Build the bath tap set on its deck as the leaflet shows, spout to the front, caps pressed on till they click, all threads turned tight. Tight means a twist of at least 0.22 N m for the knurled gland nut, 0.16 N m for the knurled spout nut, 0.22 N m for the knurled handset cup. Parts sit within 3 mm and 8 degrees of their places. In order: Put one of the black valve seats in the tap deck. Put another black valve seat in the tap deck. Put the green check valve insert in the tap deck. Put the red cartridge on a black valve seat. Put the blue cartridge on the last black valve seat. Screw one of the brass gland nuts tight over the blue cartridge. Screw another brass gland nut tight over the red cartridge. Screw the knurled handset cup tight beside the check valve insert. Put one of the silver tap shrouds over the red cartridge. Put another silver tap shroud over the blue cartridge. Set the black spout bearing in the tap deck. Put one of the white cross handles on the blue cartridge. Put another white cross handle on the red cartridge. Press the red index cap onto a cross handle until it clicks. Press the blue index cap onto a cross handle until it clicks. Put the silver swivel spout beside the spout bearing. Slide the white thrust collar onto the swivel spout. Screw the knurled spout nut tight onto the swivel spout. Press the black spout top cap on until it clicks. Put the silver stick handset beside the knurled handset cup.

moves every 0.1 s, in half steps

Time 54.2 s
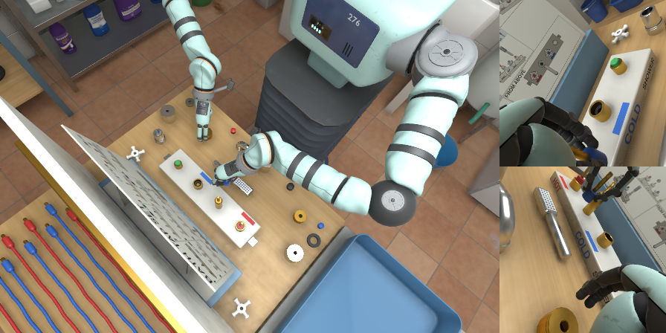C567 R481711368500600500485500401057t512504604i520574605m505574605e455638453 L497698320501600500596499527012t514473604i520450605m505446606e578632289

L405494502500526503500
L419502505499520501500
L448514504499512501500t499481492i498507497m500514493
L476522504
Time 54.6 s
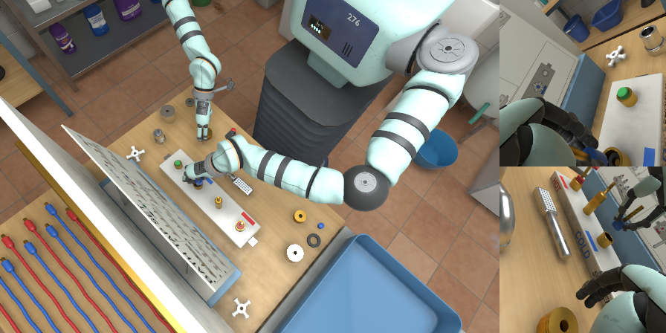C567 R481711368500600500485500401057t512504604i520574605m505574605e455638453 L479699320501600500599499512012t514473604i520450605m505446606e566631296

L493516504501502501500
Lt499486496i499503499m500510496
hold
Li500502499
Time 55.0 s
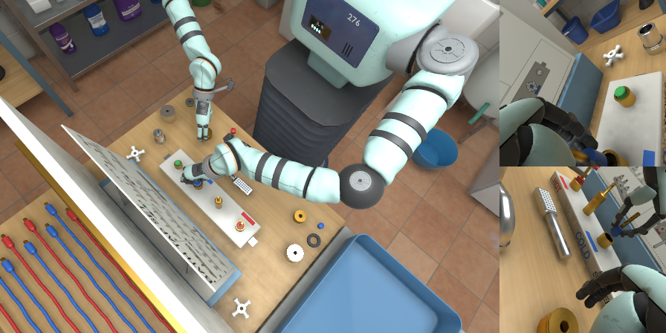C567 R482711368500600500485500401057t512504604i520574605m505574605e455638453 L479701320500600500599500511013t512474604i519451605m506446606e566632297

hold
L500506506496500501500
L499512507
L499514507496500501500
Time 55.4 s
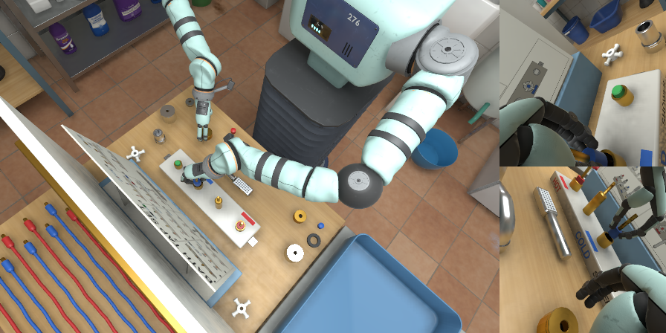C567 R481711368500600500485500401057t512504604i520574605m505574605e455638453 L478703321500600499599500511013t512474605i520451604m506446606e565634297

L500514506t501485495m499511495
L500510503
L500508500t502484494m499511495
Lt502482494i499503499m499512495
